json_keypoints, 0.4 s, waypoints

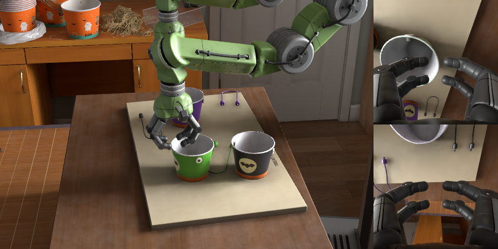R 599 -17 144, -1 5 -100, 96 29 0, 22, tips 18 -19 131, 18 19 130, -18 19 130, -18 -19 130. L 528 407 117, 0 0 -100, 91 42 0, 22, tips 18 19 130, 18 -19 130, -18 -19 130, -18 19 130. Base. Camera 326 1742 924, 11 -87 -49, -99 -12 -1
{"right": {"points": [599.8, -22.4, 263.7, 578.6, -23.0, 143.8, 618.5, -11.1, 143.9], "thumb": [18.4, -18.8, 130.8], "index": [18.4, 18.8, 130.5], "middle": [-18.4, 18.8, 130.5], "ring": [-18.4, -19.2, 130.5]}, "left": {"points": [527.8, 407.4, 237.0, 547.0, 416.3, 117.1, 508.8, 398.7, 117.0], "thumb": [18.4, 19.2, 130.5], "index": [18.4, -18.9, 130.5], "middle": [-18.4, -18.9, 130.5], "ring": [-18.4, 19.0, 130.5]}, "base": [0.0, 0.0, 0.000]}

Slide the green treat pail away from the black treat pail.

{"right": {"points": [599.8, -21.2, 263.1, 578.5, -22.1, 143.2, 618.1, -9.7, 143.2], "thumb": [18.4, -19.6, 130.2], "index": [18.4, 18.5, 130.6], "middle": [-18.4, 18.5, 130.6], "ring": [-18.4, -19.3, 130.5]}, "left": {"points": [527.1, 406.8, 213.5, 546.5, 415.8, 93.5, 508.2, 398.2, 93.4], "thumb": [18.4, 18.6, 130.2], "index": [18.4, -19.3, 130.6], "middle": [-18.4, -19.3, 130.6], "ring": [-18.4, 19.3, 130.6]}, "base": [-0.3, 0.4, 0.000]}
